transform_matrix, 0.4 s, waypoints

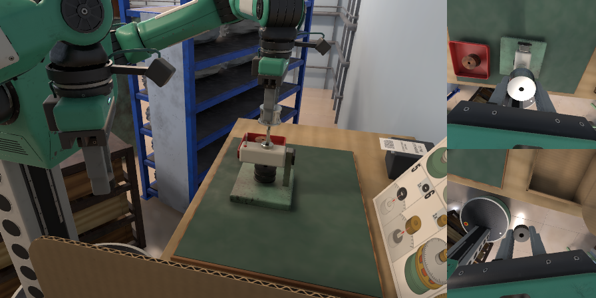R 441 -321 238, 0 1 -100, 47 -88 0, 28. L 606 48 217, -1 0 -100, 0 -100 0, 47. Camera 699 -624 476, -25 85 -47, 96 29 1
right matrix: 0.881 0.472 0.001 0.441 0.472 -0.881 0.006 -0.321 0.004 -0.005 -1.000 0.238; gripper: 0.028
left matrix: 1.000 0.000 -0.008 0.606 0.000 -1.000 0.002 0.048 -0.008 -0.002 -1.000 0.217; gripper: 0.047

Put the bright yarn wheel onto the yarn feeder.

right matrix: 0.881 0.473 0.001 0.441 0.473 -0.881 0.005 -0.321 0.003 -0.004 -1.000 0.238; gripper: 0.000
left matrix: 1.000 0.001 -0.008 0.606 0.001 -1.000 0.002 0.049 -0.008 -0.002 -1.000 0.207; gripper: 0.037
